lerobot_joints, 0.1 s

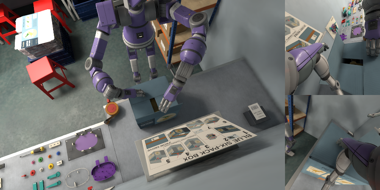R joints 67 36 -41 81 90 -91 -59, 489 -148 1046, 0 1 -100, -4 100 1, 96, tips 15 -36 106, 21 130 107, 4 131 108, -13 131 104. L joints 124 26 -112 67 119 -51 -10, 606 68 1201, 0 -1 -100, -72 70 0, 96, tips 15 36 106, 21 -129 107, 4 -131 108, -12 -131 104. Torso joints 521. Base. Camera 884 -70 2097, -35 0 -94, 19 98 -8
{"right_j1.pos": 66.6, "right_j2.pos": 35.7, "right_j3.pos": -40.6, "right_j4.pos": 81.2, "right_j5.pos": 89.7, "right_j6.pos": -90.7, "right_j7.pos": -58.9, "right_grip.pos": 100, "right_thumb_x.pos": 14.7, "right_thumb_y.pos": -36.3, "right_thumb_z.pos": 106.2, "right_index_x.pos": 21.0, "right_index_y.pos": 129.9, "right_index_z.pos": 107.0, "right_middle_x.pos": 3.5, "right_middle_y.pos": 130.7, "right_middle_z.pos": 107.9, "right_ring_x.pos": -12.8, "right_ring_y.pos": 131.1, "right_ring_z.pos": 104.3, "left_j1.pos": 124.0, "left_j2.pos": 25.6, "left_j3.pos": -111.8, "left_j4.pos": 66.6, "left_j5.pos": 119.3, "left_j6.pos": -51.2, "left_j7.pos": -9.9, "left_grip.pos": 100, "left_thumb_x.pos": 15.1, "left_thumb_y.pos": 36.3, "left_thumb_z.pos": 106.0, "left_index_x.pos": 21.2, "left_index_y.pos": -129.3, "left_index_z.pos": 106.8, "left_middle_x.pos": 3.8, "left_middle_y.pos": -130.7, "left_middle_z.pos": 108.2, "left_ring_x.pos": -12.3, "left_ring_y.pos": -131.1, "left_ring_z.pos": 104.1, "t1.pos": 521.4, "forward.pos": 0.0, "left.pos": 0.0, "turn_left.pos": 0.0}

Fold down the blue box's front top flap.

{"right_j1.pos": 66.7, "right_j2.pos": 35.8, "right_j3.pos": -40.8, "right_j4.pos": 81.5, "right_j5.pos": 89.3, "right_j6.pos": -90.8, "right_j7.pos": -58.4, "right_grip.pos": 100, "right_thumb_x.pos": 14.6, "right_thumb_y.pos": -35.9, "right_thumb_z.pos": 106.7, "right_index_x.pos": 21.0, "right_index_y.pos": 130.0, "right_index_z.pos": 107.0, "right_middle_x.pos": 2.4, "right_middle_y.pos": 126.9, "right_middle_z.pos": 109.9, "right_ring_x.pos": -12.7, "right_ring_y.pos": 131.1, "right_ring_z.pos": 104.4, "left_j1.pos": 122.7, "left_j2.pos": 25.8, "left_j3.pos": -113.8, "left_j4.pos": 65.1, "left_j5.pos": 116.6, "left_j6.pos": -48.5, "left_j7.pos": -5.8, "left_grip.pos": 100, "left_thumb_x.pos": 15.0, "left_thumb_y.pos": 36.6, "left_thumb_z.pos": 105.8, "left_index_x.pos": 21.2, "left_index_y.pos": -129.3, "left_index_z.pos": 106.8, "left_middle_x.pos": 3.6, "left_middle_y.pos": -130.1, "left_middle_z.pos": 107.9, "left_ring_x.pos": -12.3, "left_ring_y.pos": -130.9, "left_ring_z.pos": 104.2, "t1.pos": 521.2, "forward.pos": 0.1, "left.pos": 0.1, "turn_left.pos": 0.0}
